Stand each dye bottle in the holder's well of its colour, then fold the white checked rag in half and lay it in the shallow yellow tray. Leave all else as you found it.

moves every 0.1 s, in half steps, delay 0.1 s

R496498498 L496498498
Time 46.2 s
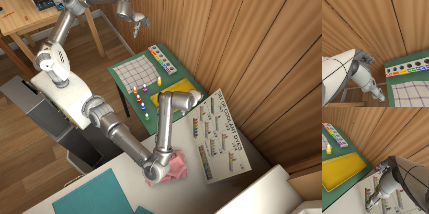C561 R537729379500600500561500579104t509490633i525612635m507613635r489613631e495738300 L471725507500600500439500421104t509510633i525388635m506387635r489387631e376687522

B500500497
L497498501 B499501487
B497502475
B496502463
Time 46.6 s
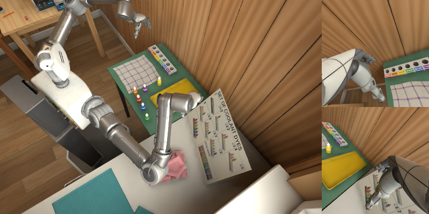C561 R536729372500600500564500577104t509490633i525612635m507613635r489613631e491738295 L475725504500600500436500423104t509510633i525388635m506387635r489387631e380687521

R496496498 B495503452
B494504442
B493504434
B493504428
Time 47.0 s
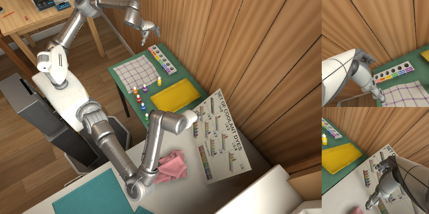C561 R526729339500600500578500563104t509490633i525612635m507613635r489613631e471738275 L492725480500600500422500437104t509510633i525388635m506387635r489387631e399687516

L496498499 B492505424
B492505423
B492505423
B493505426
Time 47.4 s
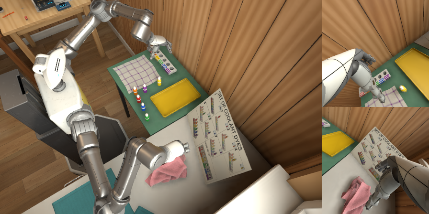C561 R506729303500600500590500543104t509490633i525612635m507613635r489613631e438738254 L505725448500600500410500457104t509510633i525388635m506387635r489387631e423687505

B493505431
B494504439
B495503447
B496503457
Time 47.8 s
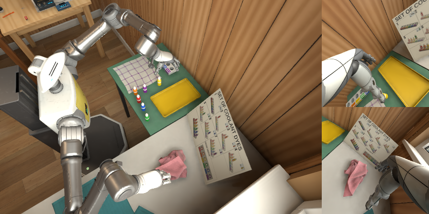C561 R488729281500600500596500528104t509490633i525612635m507613635r489613631e408738242 L510725424500600500404500472104t509510633i525388635m506387635r489387631e441687492

B496502469
B498501482
hold
hold
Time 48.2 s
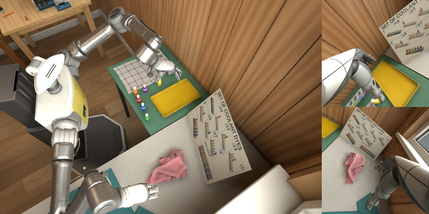C561 R479729274500600500598500522104t509490633i525612635m507613635r489613631e397738240 L510725415500600500402500478104t509510633i525388635m506387635r489387631e446687487

hold
hold
hold
hold
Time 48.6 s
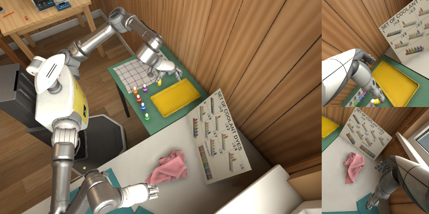C561 R480729274500600500598500522104t509490633i525612635m507613635r489613631e398738240 L511725415500600500402500478104t509510633i525388635m506387635r489387631e446687487

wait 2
E512498
E538493
E571486
E600480
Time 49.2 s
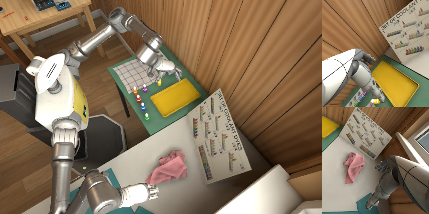C561 R480729274500600500598500522104t509490633i525612635m507613635r489613631e398738240 L511725415500600500402500478104t509510633i525388635m506387635r489387631e446687487

E615478
E611479
E588483
E554489
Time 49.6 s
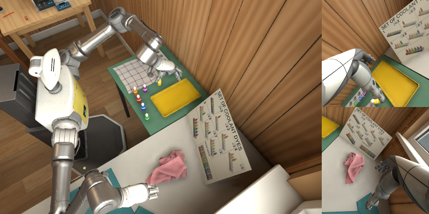C561 R480729274500600500598500522104t509490633i525612635m507613635r489613631e398738240 L511725415500600500402500478104t509510633i525388635m506387635r489387631e446687487

hold
hold
hold
hold
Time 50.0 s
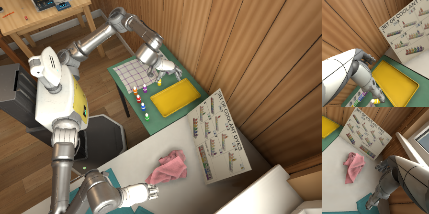C561 R480729274500600500598500522104t509490633i525612635m507613635r489613631e398738240 L511725415500600500402500478104t509510633i525388635m506387635r489387631e446687487

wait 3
Lr500503500
Lr499526500
Li501500500r499558481
Lr500562454
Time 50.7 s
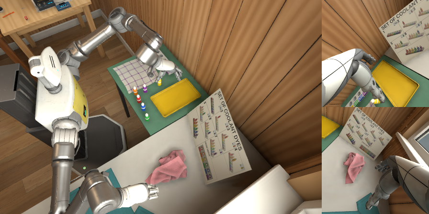C561 R480729274500600500598500522104t509490633i525612635m507613635r489613631e398738240 L511725415500600500402500478104t509510633i525388635m506387635r487418629e446687487

Lr501538446
Lr502512465
Lr501502487
Lr501500493
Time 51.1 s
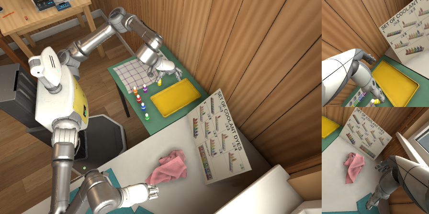C561 R480729274500600500598500522104t509490633i525612635m507613635r489613631e398738240 L511725415500600500402500478104t509510633i526388635m506387635r489457576e446687487

L495498502
L483500503500498500500
L466508502500496500500t501496501i500503501m500502500
L446522503500492500500t501493501i500506501m500506500
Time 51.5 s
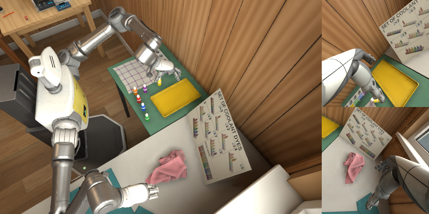C561 R480729274500600500598500522104t509490633i525612635m507613635r489613631e398738240 L506727415500600500403500476103t509508634i526389635m506389635r490456571e445686488

L428538504500488500500t502490500i500509500m500509500
L420550505500486500500t502490500i500510500m500510500
L421556503500484500500t502490500i500509499m500510500
L420560502499484502500t502490500i500510500m500511500
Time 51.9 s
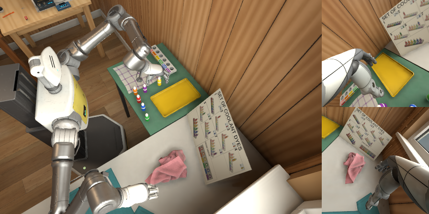C561 R480729274500600500598500522104t509490633i525612635m507613635r489613631e398738240 L492736416501600500406501467080t511496634i526401636m506400635r490456571e444687492

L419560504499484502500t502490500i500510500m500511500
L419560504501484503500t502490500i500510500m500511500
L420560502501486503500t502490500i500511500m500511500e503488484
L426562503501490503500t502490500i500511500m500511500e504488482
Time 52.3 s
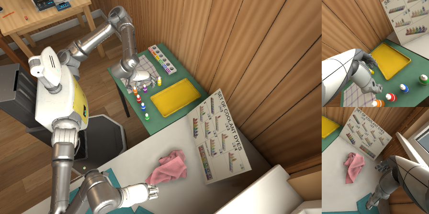C561 R480729274500600500598500522104t509490633i525612635m507613635r489613631e398738240 L475749416501600500410501456054t513484634i526414635m506414635r490456571e444688491

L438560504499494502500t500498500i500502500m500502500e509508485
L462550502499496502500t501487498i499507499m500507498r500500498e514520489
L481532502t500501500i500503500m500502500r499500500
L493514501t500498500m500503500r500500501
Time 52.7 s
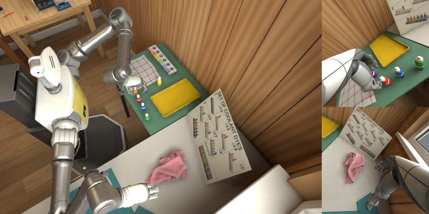C561 R480729274500600500598500522104t509490633i525612635m507613635r489613631e398738240 L466760417500600500412500453036t515474633i525422635m506422634r489456570e446690489

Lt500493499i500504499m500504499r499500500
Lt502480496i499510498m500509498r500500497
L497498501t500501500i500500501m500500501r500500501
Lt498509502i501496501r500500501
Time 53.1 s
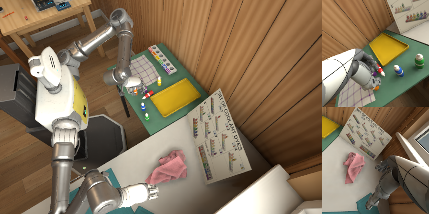C561 R480729274500600500598500522104t509490633i525612635m507613635r489613631e398738240 L466761417500600500412500453026t516468632i525426635m506426635r489457570e446690489

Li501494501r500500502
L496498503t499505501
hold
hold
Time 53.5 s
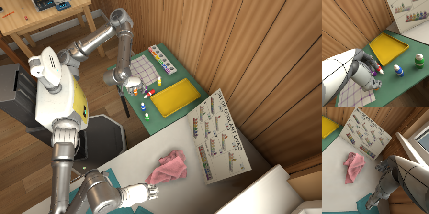C561 R480729274500600500598500522104t509490633i525612635m507613635r489613631e398738240 L466760417500600500412500453038t514476634i526423635m506423636r489456571e446690489

L497498501
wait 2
L496490503500494500500e497486492
L494478508500484500500e487462485
L490476517500474500500e484458486
L487482527500466500500e481456489
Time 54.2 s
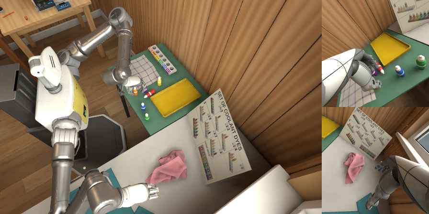C561 R480729274500600500598500522104t509490633i525612635m507613635r489613631e398738240 L465757418500600500417500444038t514476634i526423635m506423636r489456571e444684487

L486490535500462500500e480460491
L482494538500462500500e478460490
L481498540502462501500e481468493
L481502542502462501500e490486502
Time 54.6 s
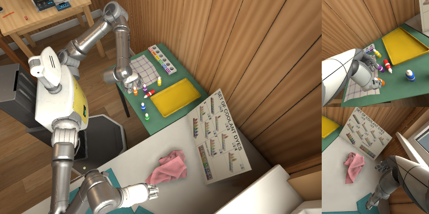C561 R480729274500600500598500522104t509490633i525612635m507613635r489613631e398738240 L462756425500600499434500425038t514476634i526423635m506423636r489456571e439675486

L483512536500472500500
L488524525
L493524515
hold
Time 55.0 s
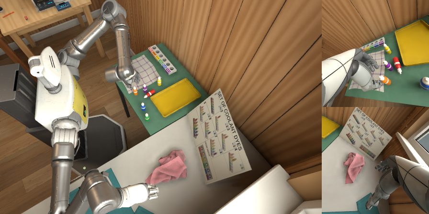C561 R480729274500600500598500522104t509490633i525612635m507613635r489613631e398738240 L459760432500600499447500415038t514476634i526423635m506423636r489456571e439677488

hold
L497498501
hold
L499508502
